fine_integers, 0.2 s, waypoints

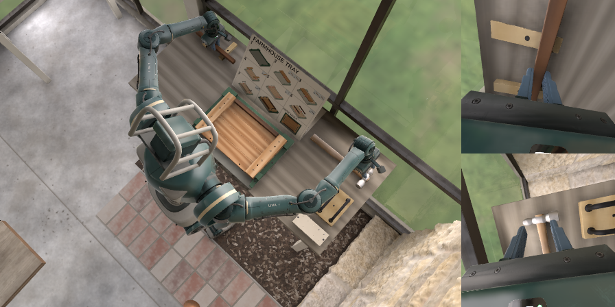R 629 -436 114, 9 -37 -93, -98 -20 -2, 44. L 505 471 39, 0 0 -100, -99 -16 0, 18. Base. Camera 24 -462 1744, 12 26 -96, 80 -60 -6
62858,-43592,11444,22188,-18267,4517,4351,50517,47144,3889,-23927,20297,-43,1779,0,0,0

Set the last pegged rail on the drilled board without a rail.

62860,-43586,11446,22179,-18254,4528,4351,50515,47144,4839,-23924,20293,-52,0,12,-8,-2
